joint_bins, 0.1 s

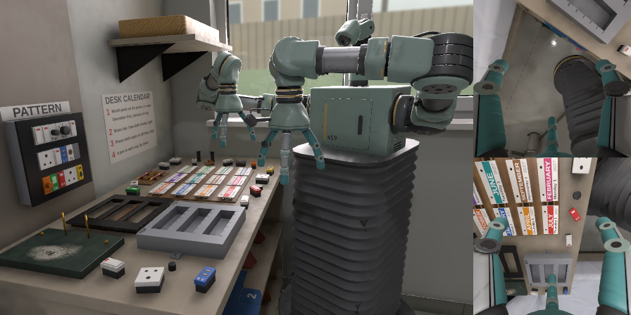R joints 100 62 -68 128 -123 144 104, 344 -294 206, 0 0 -100, 0 100 0, 142, tips 0 -82 147, 71 41 147, -71 41 147. L joints 112 19 -95 91 -107 113 -55, 489 55 200, 0 0 -100, 0 -100 0, 142, tips 0 82 147, 71 -41 147, -71 -41 147. Torso joints 242. Base. Camera 1047 458 398, -68 -70 -24, -71 70 -3

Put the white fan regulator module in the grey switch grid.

127 130 128 128 127 128 129 229 128 133 128 124 126 128 132 126 128 128 128 128 128 128 128 128 255 128 128 128 128 128 128 128 128 128 128 128 128 128
